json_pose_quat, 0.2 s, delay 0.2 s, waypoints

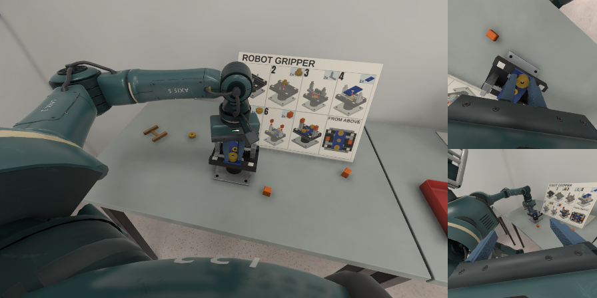R 280 -302 363, 17 97 -19, 98 -18 -5, 110. L 416 219 103, 0 0 -100, -63 78 0, 24. Base. Head 33 45. Camera 98 44 486, 60 38 -70, 54 -84 0
{"right": {"position": [0.280, -0.302, 0.363], "rotation": [0.422, -0.602, -0.481, -0.477], "gripper": 0.110}, "left": {"position": [0.416, 0.219, 0.103], "rotation": [0.001, -0.332, 0.943, -0.001], "gripper": 0.024}, "base": [0.000, 0.000, 0.000], "head": [0.571, 0.781]}

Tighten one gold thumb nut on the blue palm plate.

{"left": {"position": [0.416, 0.220, 0.103], "rotation": [0.001, 0.120, 0.993, -0.001], "gripper": 0.000}, "base": [0.000, 0.000, -0.001]}
